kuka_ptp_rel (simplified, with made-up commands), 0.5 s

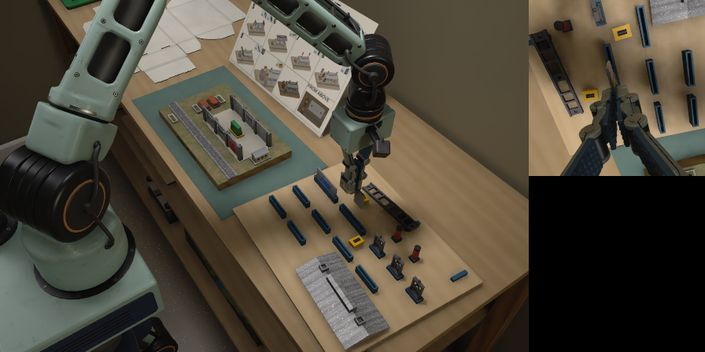R joints -28 47 -46 101 42 50 57, 530 -47 124, 0 0 -100, -100 7 0, 2. Torso joints 424. Base. Camera 22 -524 871, 37 58 -73, 83 -55 -2

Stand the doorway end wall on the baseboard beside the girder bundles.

PTP_REL {A1 -7.27, A2 -3.40, A3 3.08, A4 2.32, A5 -4.18, A6 -1.92, A7 -4.28}
GRIP(0.0)
